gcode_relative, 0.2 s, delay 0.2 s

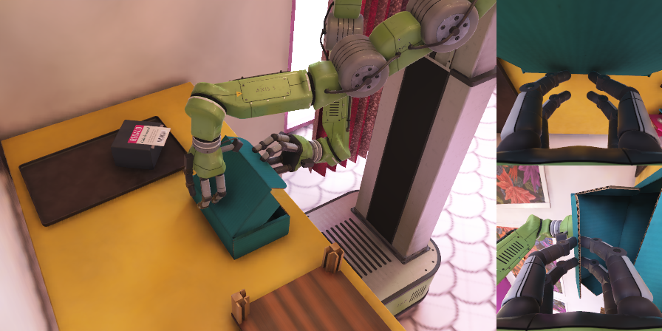R 456 -6 145, 95 0 32, 32 0 -95, 0, tips 18 -8 145, 18 5 146, -18 5 146, -18 -9 143. L 612 1 103, 11 0 -99, 0 100 0, 25, tips 18 21 147, 18 -20 146, -18 -21 146, -18 21 147. Base. Camera 901 703 922, -36 -62 -69, -86 50 0

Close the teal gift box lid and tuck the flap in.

T1 G91 G1 X2.1 Y-0.4 Z-6.7 A0.1 B5.2 C-0.1 S0.1
T1 M100 (thumb) 0.0 -10.5 4.6
T1 M100 (index) -1.0 8.8 4.5
T1 M100 (middle) -1.0 10.4 5.4
T1 M100 (ring) -1.0 -6.0 1.8
T2 G91 G1 X0.0 Y0.0 Z0.0 A0.0 B0.0 C0.0 S27.3
